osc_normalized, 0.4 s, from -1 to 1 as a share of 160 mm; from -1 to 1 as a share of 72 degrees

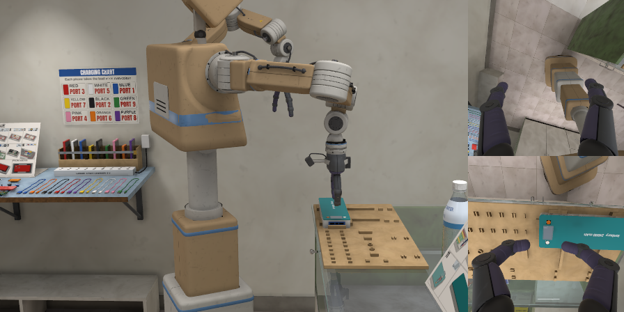R 288 -371 82, 0 0 -100, 42 91 1, 47, tips 0 -32 131, 0 31 131. L 396 218 267, 0 0 -100, 0 -100 0, 126, tips 0 75 146, 0 -74 147. Base. Camera -525 -1775 580, 33 92 -22, 94 -35 -3

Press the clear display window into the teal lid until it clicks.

[-0.133, -0.078, 0.246, 0.000, 0.000, 0.000, 0.27, 0.000, 0.003, -0.006, 0.000, 0.000, 0.000, 0.000, 0.000, 0.000, 0.000, 0.000, 0.000, -1.00, 0.000, 0.000, 0.000, 0.000, 0.000, 0.000, 0.000, 0.000, 0.000]
